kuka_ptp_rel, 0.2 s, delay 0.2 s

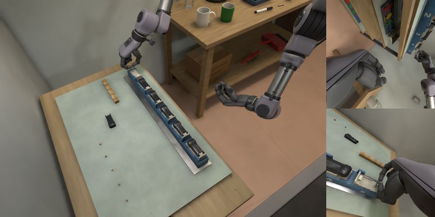R joints -47 26 100 -27 -36 85, 180 -462 81, 0 0 -100, 74 -68 0, 0, tips 15 35 108, 22 56 109, 5 45 62, -12 43 55, -28 40 51. L joints -6 -9 46 63 -86 21, 100 -61 41, -45 -80 40, -11 50 86, 10, tips 15 -34 124, 22 -59 125, 5 -59 125, -12 -60 122, -31 -61 110. Torso joints 661. Base. Camera 776 20 707, -54 -30 -78, -43 90 -5

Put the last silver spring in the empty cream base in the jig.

R: PTP_REL {A1 0.80, A2 -0.77, A3 -1.92, A4 -1.52, A5 1.16, A6 1.03}
R: GRIP(0.4)
L: PTP_REL {A1 0.07, A2 -0.07, A3 -0.17, A4 -0.02, A5 0.07, A6 -0.07}
L: GRIP(9.6)
